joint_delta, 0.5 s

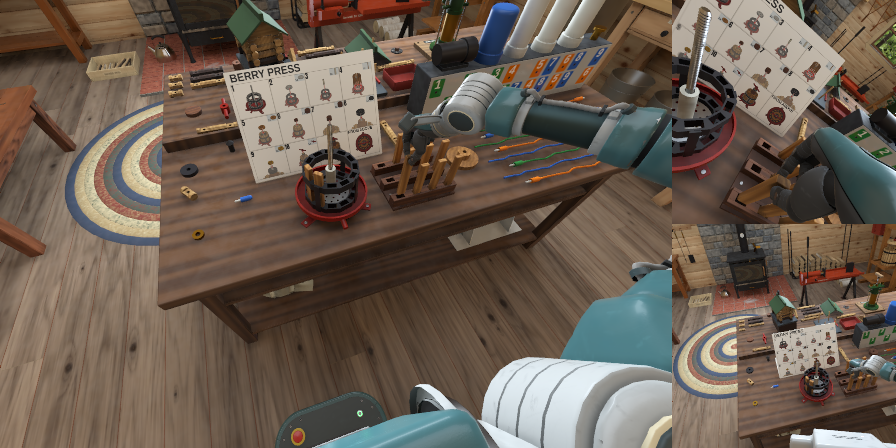R joints 104 73 -114 102 68 -47 40, 567 -347 176, 0 0 -100, 100 -1 0, 0, tips 15 36 124, 16 58 125, 6 44 67, -10 41 58, -21 40 53. Torso joints 719. Base. Camera 123 -27 630, 55 -17 -82, -29 -96 0

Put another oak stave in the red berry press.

R598420519565509344661499t501509497i502491497m500501496r500501498l500502498 T497 B500500500
